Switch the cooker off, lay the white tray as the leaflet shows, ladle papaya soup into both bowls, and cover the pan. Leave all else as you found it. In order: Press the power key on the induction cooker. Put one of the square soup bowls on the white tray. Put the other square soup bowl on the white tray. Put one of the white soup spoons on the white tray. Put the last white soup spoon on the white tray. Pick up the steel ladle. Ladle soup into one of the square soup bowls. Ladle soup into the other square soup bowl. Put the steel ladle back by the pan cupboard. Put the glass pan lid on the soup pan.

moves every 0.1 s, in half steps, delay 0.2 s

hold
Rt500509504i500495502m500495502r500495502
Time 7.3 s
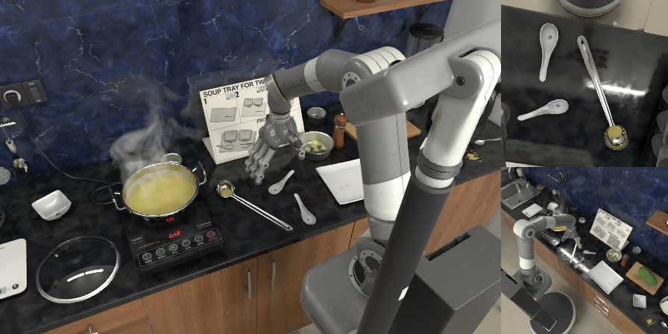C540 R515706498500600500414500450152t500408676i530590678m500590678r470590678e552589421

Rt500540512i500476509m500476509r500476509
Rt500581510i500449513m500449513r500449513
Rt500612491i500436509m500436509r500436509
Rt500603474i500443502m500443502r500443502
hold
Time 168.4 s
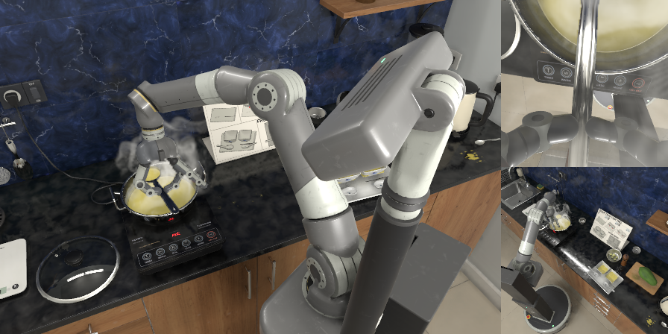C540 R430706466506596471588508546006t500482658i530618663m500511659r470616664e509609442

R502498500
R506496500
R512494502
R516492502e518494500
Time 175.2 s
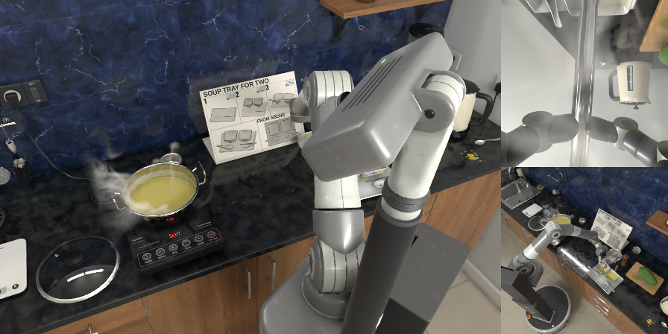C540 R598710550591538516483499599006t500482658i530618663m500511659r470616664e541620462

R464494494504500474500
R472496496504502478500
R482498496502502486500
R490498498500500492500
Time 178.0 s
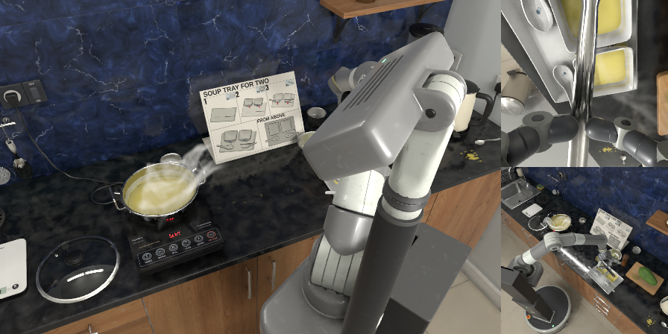C540 R596722543541591504499496600006t500482658i530618663m500511659r470616664e568615453

R406506457502520514500
R404508457502520514500e484480484
R406512459502518514500e488484486
R408518459502518514500e486488488
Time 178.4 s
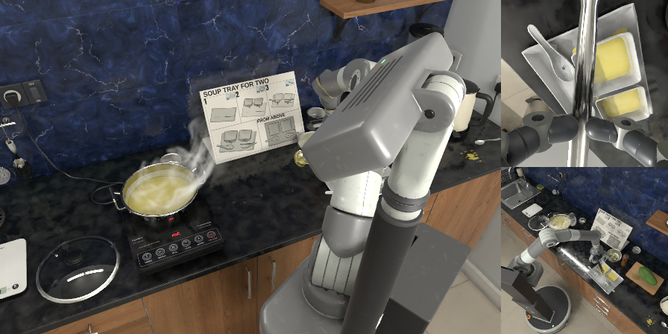C540 R578723535533594501513495599006t500482658i530618663m500511659r470616664e563609448

R408520461502518512500e484490492
R408524461502518512500
R410528463502518512500
R410532463502516512500
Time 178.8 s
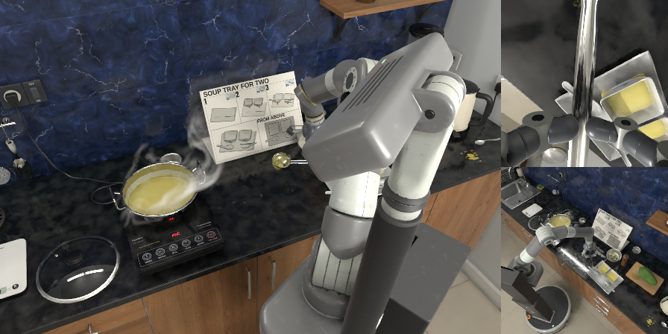C540 R555727525523597499529494596006t500482658i530618663m500511659r470616664e559606446

R410534465502516512500
R410534465502516514500
R412534465504516514500e488504508
R410536465504516512500e486506510
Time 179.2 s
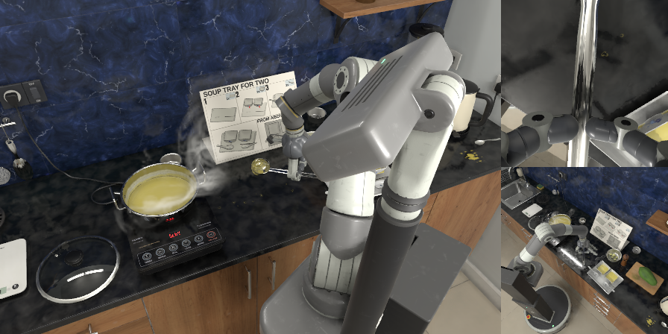C540 R537734518516599498540495592006t500482658i530618663m500511659r470616664e554605446

R408536465502516512500
R408536467502516512500
R416538469504514512500
R428540473504512510500
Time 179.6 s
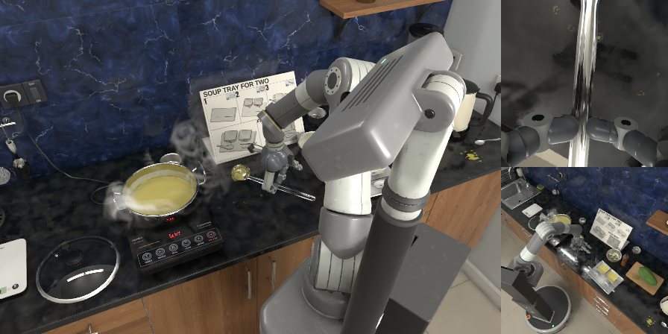C540 R514743509507600498553498585006t500482658i530618663m500511659r470616664e550607449

R450544482502508508500
R470550490
R488552496500502504500e494528528
R496548498e498528526
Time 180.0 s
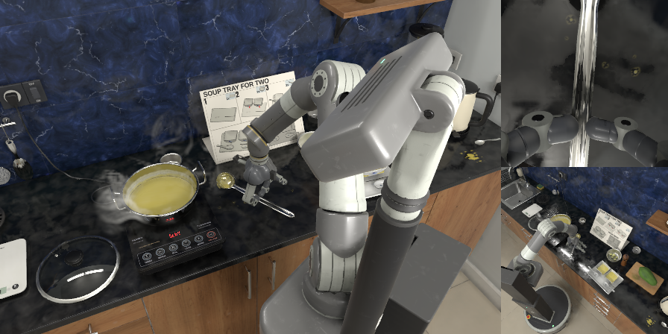C540 R500753504501600500560500580006t500482658i530618663m500511659r470616664e543610452

R502538500e498522520
R500528500502500500500e496516514
R500520500
R500516500
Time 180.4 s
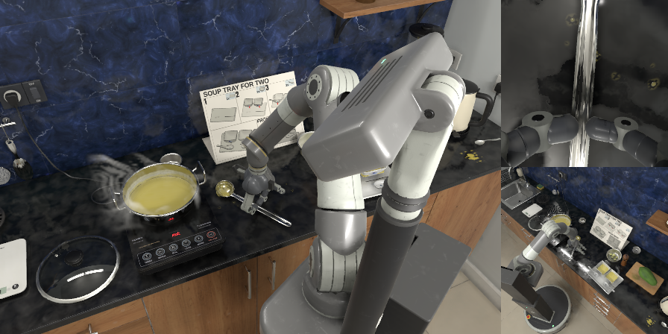C540 R500763504500600499560501580006t500482658i530618663m500511659r470616664e542616458

R500510500
R500508500i500503497m500496499r500505496
Rt500499500i500504496m500501500
Rt500493500i500505496m500509500r500505496
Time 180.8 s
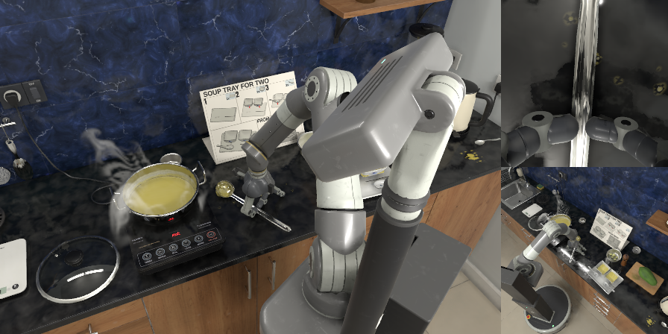C540 R499766504500600500560500580006t500482657i530618663m500511659r470616664e541618460

Rt500488502i500503497m500515501r500505495
Rt500488503i500504497m500515501r500504496
Rt500492501i500505496r500504496
Rt500497500i500505496m500504500r500503497
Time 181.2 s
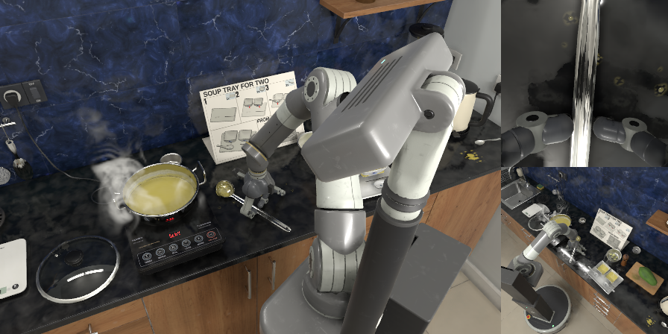C540 R499766504500600500560500580018t500477657i530619662m500518660r470621660e541618460

Rt500499499i500505496
Ri500503497
Rr500503497
Rr500503497
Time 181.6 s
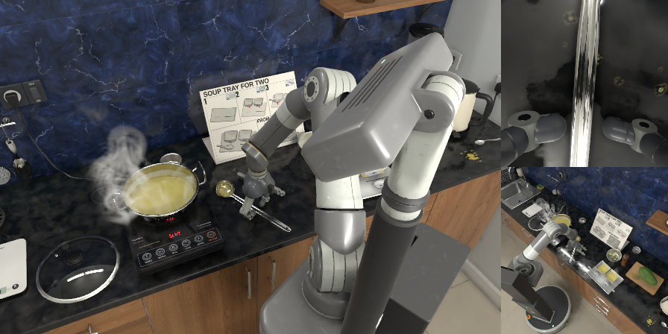C540 R499766504500600500560500580034t500470658i530623659m500528660r470619662e541618460

Rr500506494
hold
hold
R500490500
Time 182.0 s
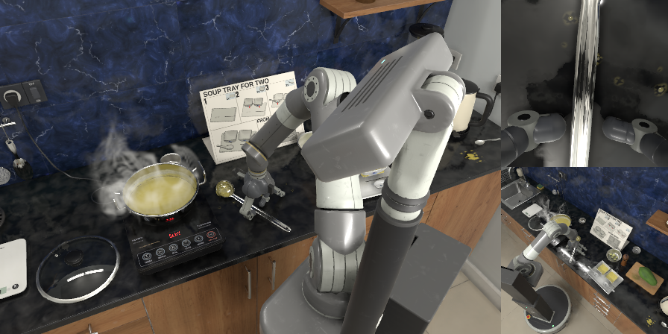C540 R499766504500600500560500580034t500470658i530624657m500528660r470618663e541618460

R500474500
R500446500
R500422498
R500412498
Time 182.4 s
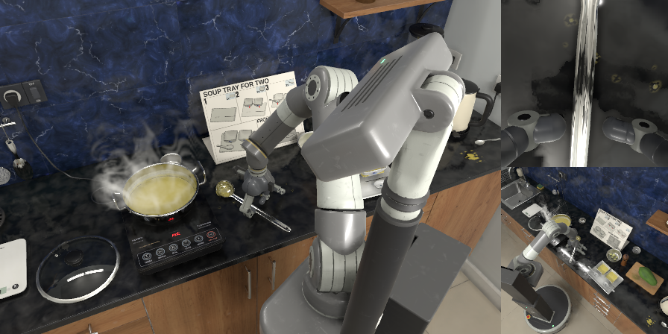C540 R499763504500600500560500580034t500470658i530625657m500528660r470619662e541617459

R500420500
R498442500e514476472
R500464500
R502484500
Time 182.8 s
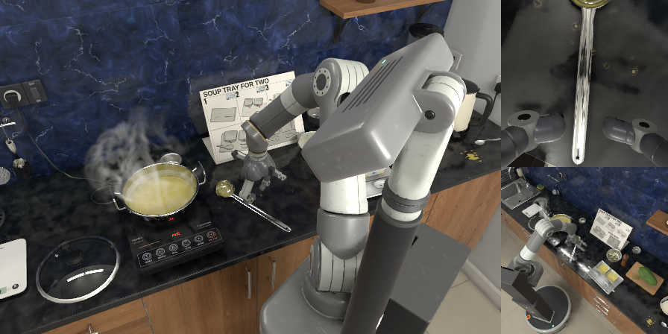C540 R499744504500600501560499580034t500470658i530625657m500528660r470619662e544607449

hold
hold
Rr500505496
Rt500493508i500495504m500507507
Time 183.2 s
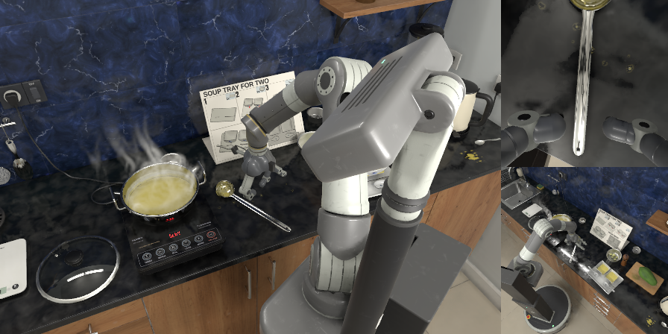C540 R500741504500600500560500580034t500470658i530625657m500528660r470619662e545605447

Rt500476518i500485512m500527517r500505496
Rt500456519i500474517m500548518
Rt500447510i500472516m500552509r500502498
Rt500464503i500480511m500535501
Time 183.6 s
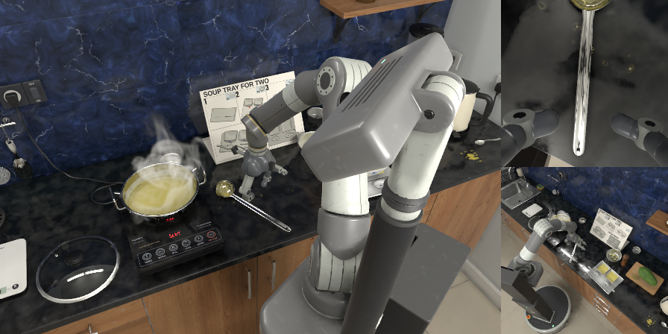C540 R500741504500600500560500580052t500463666i530619661m500537669r470623659e545605447

Rt500480498i500490505m500517498
Rt500490498
Rt500494498
R498498498t500502499i500495500m500496500
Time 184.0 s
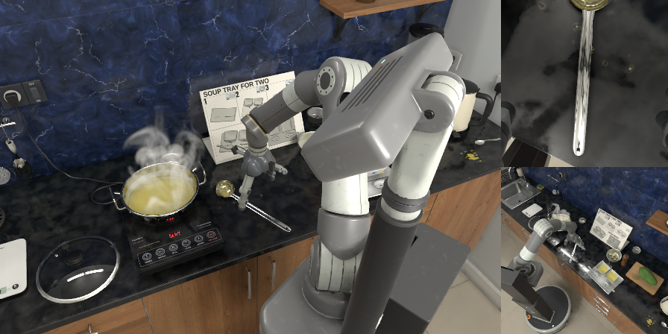C540 R500741504500600500560500580152t500412677i530592678m500590678r470624657e545605447

R490488490t500511499i500487500m500488500
R478476476500498502500m500489500
R462462456502496506500t500510499i500489499m500490499
R448450440502494506500t500508500i500489500m500489500
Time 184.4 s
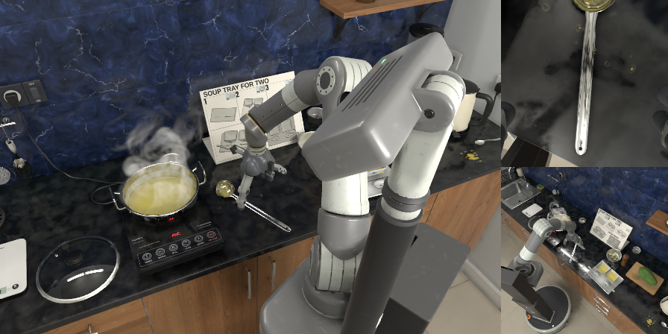C540 R498739503500600500560500580143t500416677i530582679m500582679r470625657e545605446

R433444429502494506500t500507500i500488500m500489500
R419446425502494508500t500506500i500488500m500488500e484466444
R413454425502494508500t500506500i500488500m500489500e484474452
R409460425502494508500t500507500i500488500m500489500e478480458
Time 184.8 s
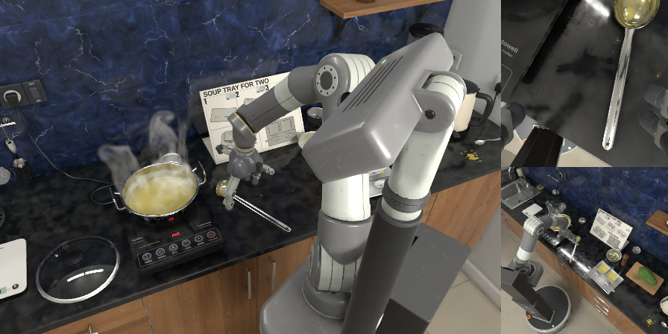C540 R485728489495600502557501582120t500425676i530568678m500569678r470625657e542597435

R403464427502492508500t500508500i500495500m500490500e476486466
R401468429502492508500t500509499i500495500m500495500
R399476431502494508500t500510500i500497500m500496500
R397480433502494510500t500510500i500497500
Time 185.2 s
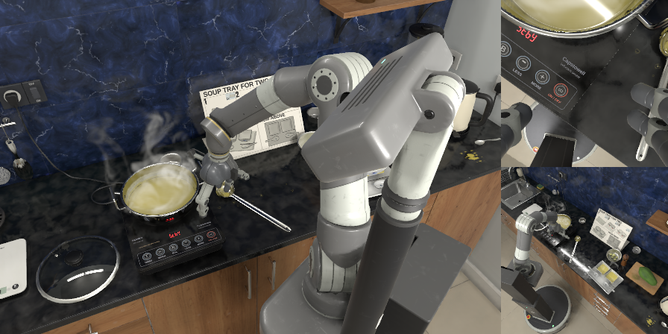C540 R464719473489599504552502585100t500433676i530557678m500556678r470625657e537592425

R394484437502492510500t500502500i500497500m500496500r500499500
R392486437502492508500t500511500i500488499m500488499r500495504e462510510
R390492439502494508500t500503500i500499500m500500499r500501499e456514516
R388496443504494510500t500501500i500501500m500501500r500502499e448516516
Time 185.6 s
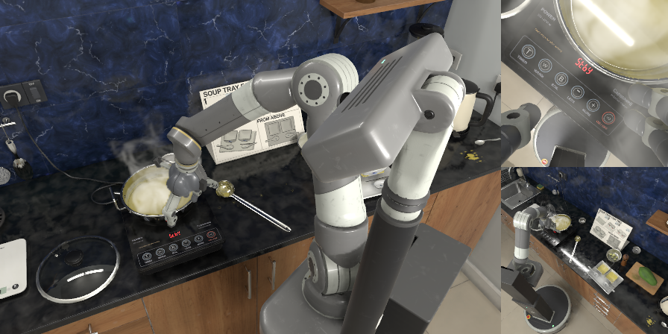C540 R441715458483598506547503588088t500441676i530553678m500552678r470623658e530592422

R388500445504494510500t500500499i500506500m500506500e440520514
R386502445504494508500i500503500e434526511
R386508449504494508500t500501500m500502500e428532511
R384512455504492510500e424536507
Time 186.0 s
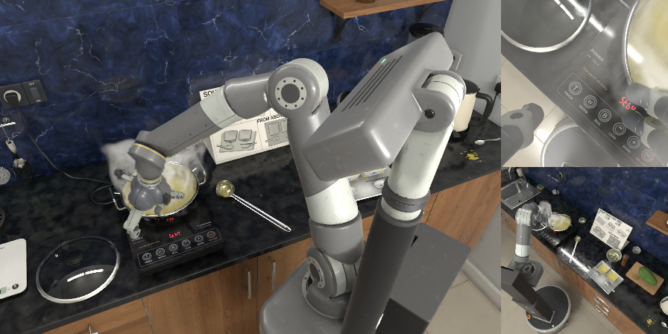C540 R417714445478597507543503590084t500444676i530552678m500552678r470625657e518595425

R384518461506492510500e420542505
R384524465506494510500
R384532473506494510500
R386542485506494510500
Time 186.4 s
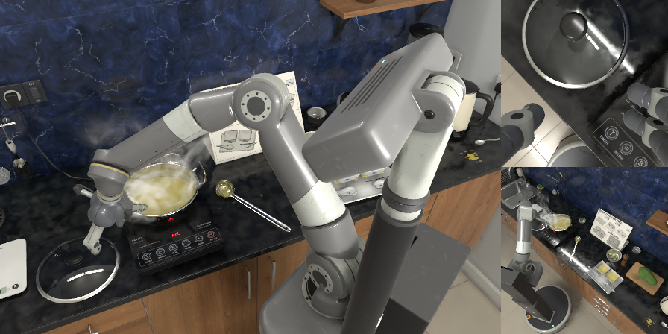C540 R391718435472596509538503592085t500445676i530553678m500553678r470625657e500604427

R394554505506494510500
R408564525506494510500
R436568545506494510500
R464566556504496508500e474558532
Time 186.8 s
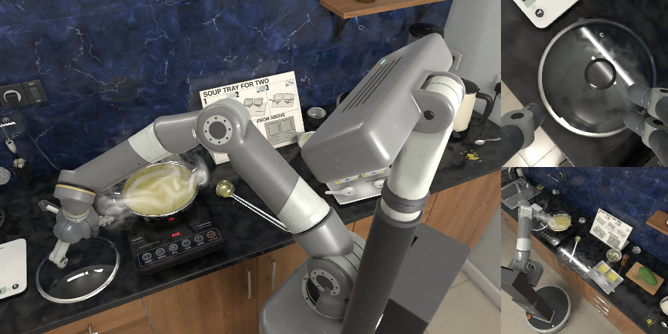C540 R367728433467594511534501594085t500445676i530553678m500553678r470625657e481618427

R484550552504496508500
R494532538
R498514520
R500504508
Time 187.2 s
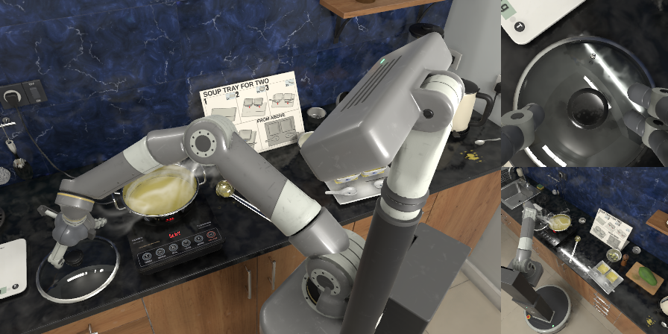C540 R359741442462592512530501595085t500445676i530553678m500553678r470625657e473631432

hold
hold
hold
hold
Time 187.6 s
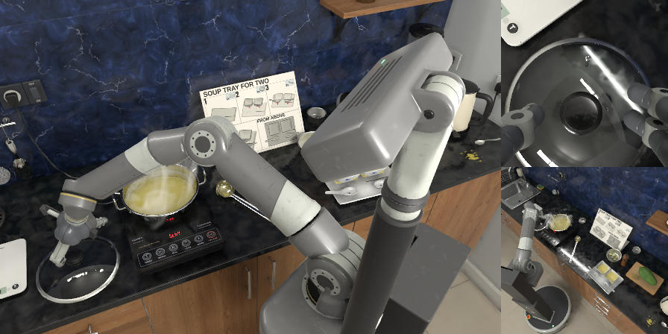C540 R358742444461591512530500595085t500445676i530553678m500553678r470625657e473633433

R498514498
R496530494500498500500
R496544494
R498544496
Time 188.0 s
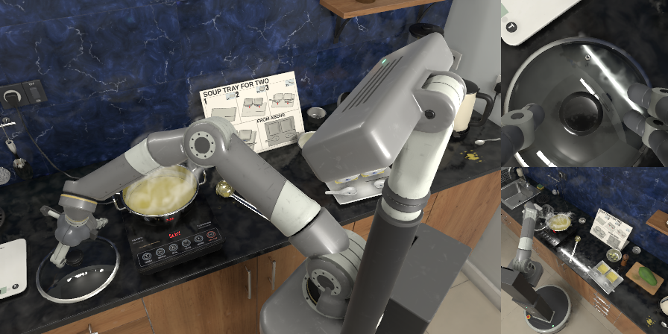C540 R358744444461591512530500595085t500445676i530553678m500553678r470625657e472633433

R502534498
R500520498
R500510500
hold
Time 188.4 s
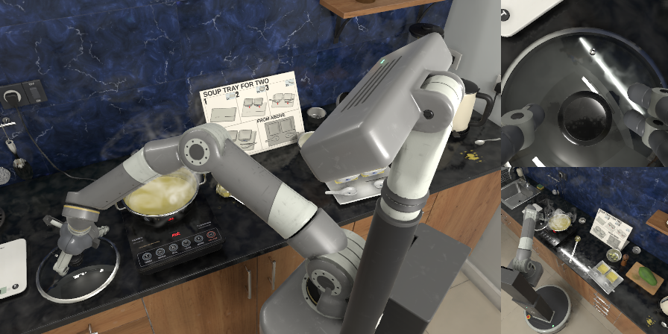C540 R358752443461591512530500596085t500445676i530553678m500553678r470625657e470637433

hold
Rt500504500i500496500m500496500
Rt500505500i500495500m500495500
Ri500495500m500495500
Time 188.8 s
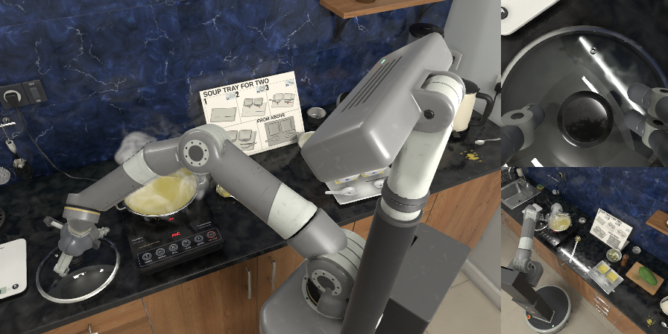C540 R358753443461591512530500596084t500445676i530553678m500553678r470625657e469638433

Rt500505500i500495500m500495500
Rt500505500i500495500m500495500
Rt500505500i500495500m500495500
Rt500505500i500495500m500495500
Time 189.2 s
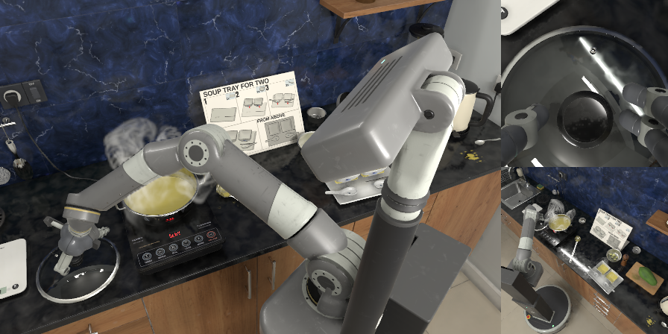C540 R358753443461591512530500596073t500450676i530547678m500547678r470625657e469638433

Rt500505500i500495500m500495500
Rt500505500i500495500m500495500
Rt500505500i500495500m500495500
Rt500505500i500495500m500495500
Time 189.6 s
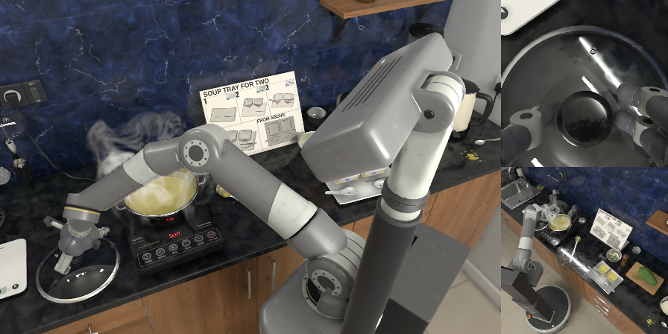C540 R358753443461591512530500596062t500456676i530541678m500541678r470625657e469638433

Rt500505500i500495500m500495500
Rt500506500i500495500m500495500
Rt500506500i500495500m500500501
Rt500501500i500495500m500501500
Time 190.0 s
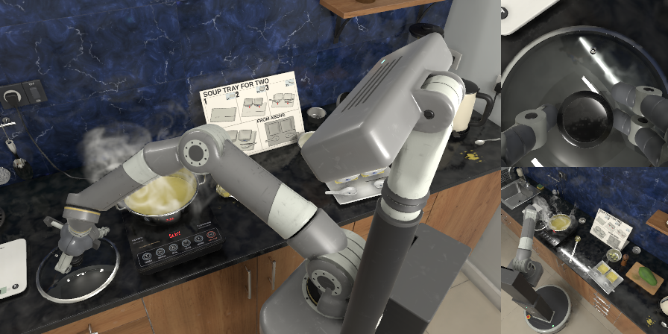C540 R358753443461591512530500596052t500461676i530535678m500536678r470625657e469638433

Ri500495500
Ri500495500
Ri500495500
Ri500495500
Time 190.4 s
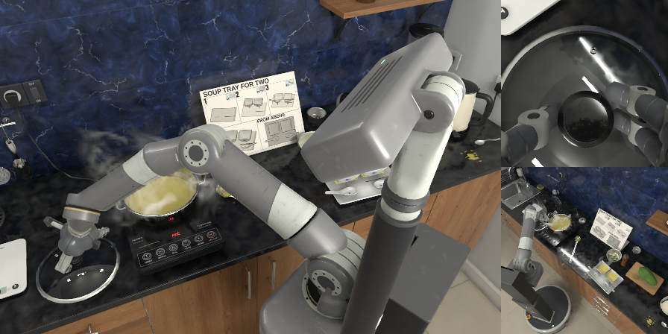C540 R358753443461591512530500596051t500463676i530529678m500537678r470625657e469638433

Ri500495500
Ri500495500
Rt500505498i500498499m500497499
Rt500513497i500493498m500491499r500497503
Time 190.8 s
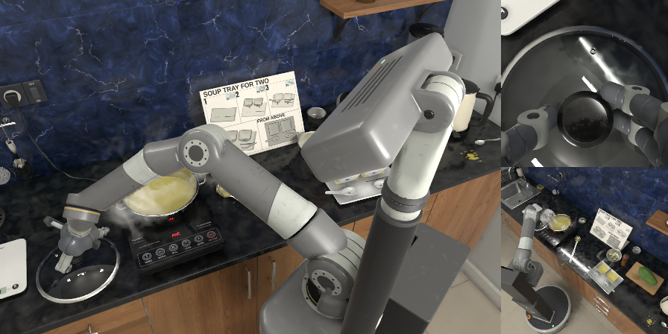C540 R358753443461591512530500596051t500462676i530524678m500537678r470625657e469638433

Rt500520495i500488496m500486497r500493506
R502500500t500520494i500486495m500485497r500491508
Rt500520494i500485495m500484496r500492506
Rr500492506
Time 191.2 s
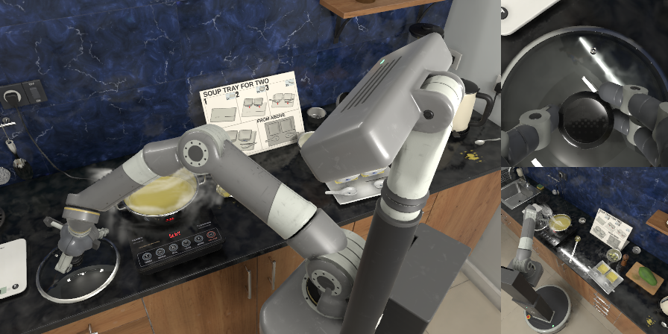C540 R358753443461591512530500595046t500466676i530523678m500535678r470620661e469638433

Rr500494505
hold
hold
Rr500498501
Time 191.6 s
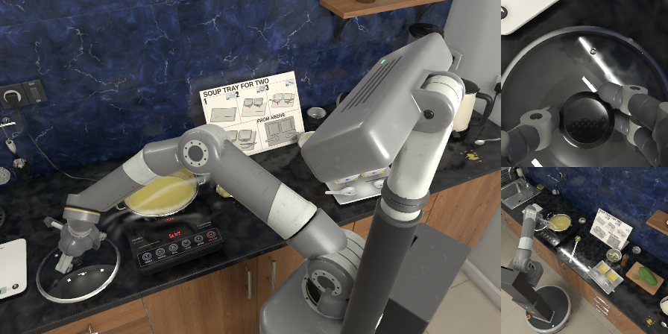C540 R358753443461591512530500595045t500466675i530523678m500535678r470609670e469638432

Rr500496502
R502496500r500495503
Rr500495503
Rr500495503
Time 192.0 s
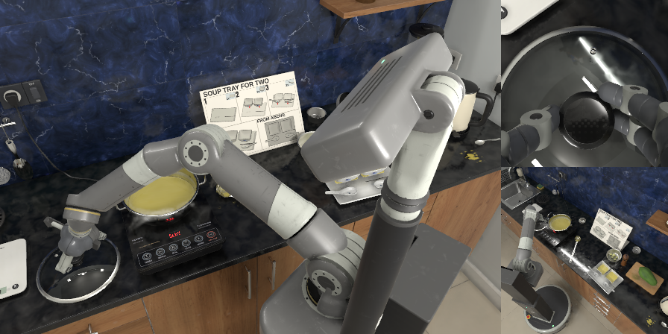C540 R358753443461591512530500595045t500466675i530523678m500535678r470606671e469638432

hold
hold
R500488500
R500474500
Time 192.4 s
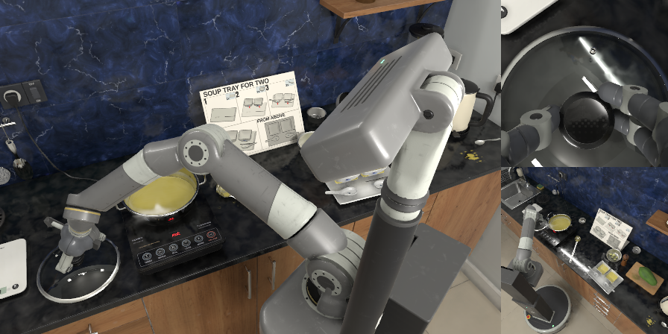C540 R358753443461591512530500595045t500466675i530523678m500535678r470601674e469638432

R500448500
R502424498
R500412490e522462496
R500416482e520464492
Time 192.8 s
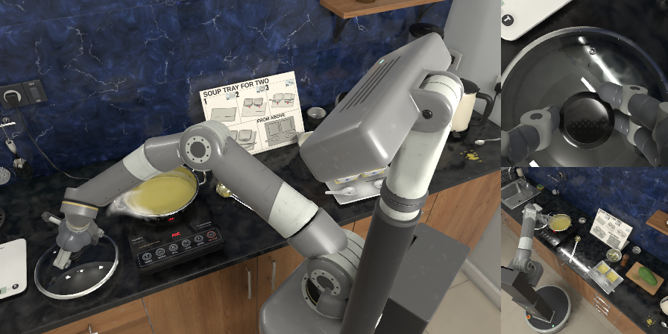C540 R358746443461591512530500595045t500466675i530523678m500535678r470600674e471635432

R500416478e518464486
R502410478e520460484
R510402484
R516402492
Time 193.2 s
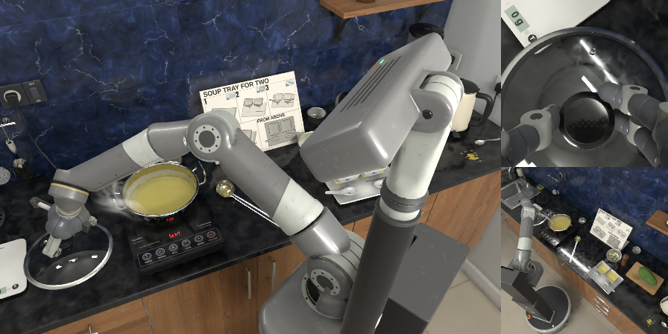C540 R358728439461591512530500596045t500466675i530523678m500535678r470600674e475627430

R526406502
R534410512
R546418528
R554428538e556464510
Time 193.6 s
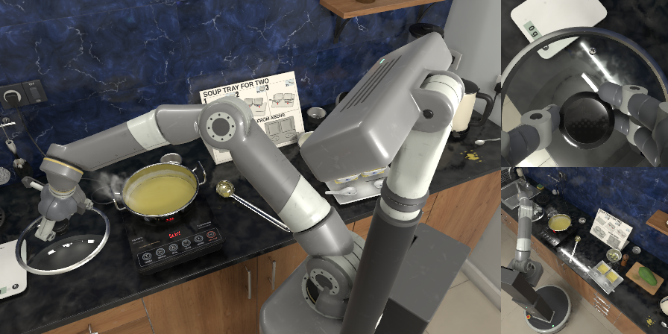C540 R362707438461591512530500596045t500466675i530522678m500535678r470600674e482617427

R560442552e558468516
R564456559e558470514
R567468565e558474514
R569478567e556480516
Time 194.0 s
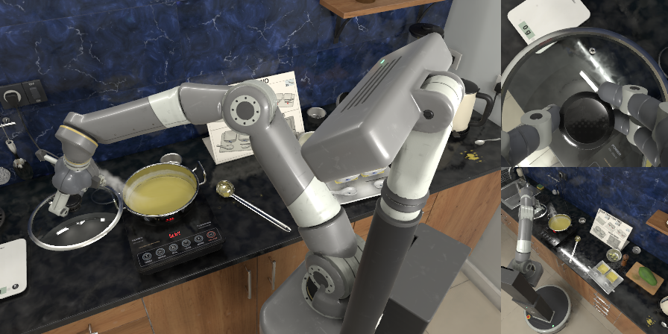C540 R372694446461591512530500596045t500466675i530522678m500535678r470600674e495608429

R569486569
R567494571
R567502571
R565508571
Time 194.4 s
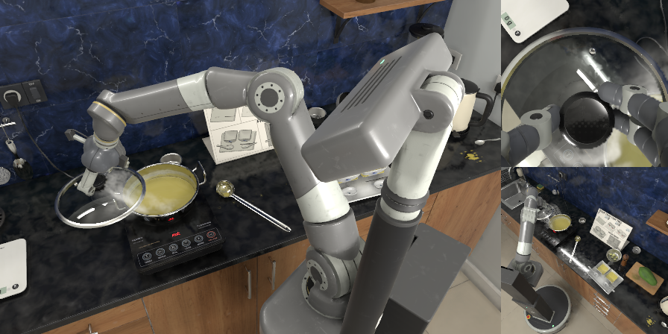C540 R388689462461591512529500596045t500466675i530522678m500535678r470600674e508603432

R565514571
R565516569500500498500e540504526
R563522567
R561528566
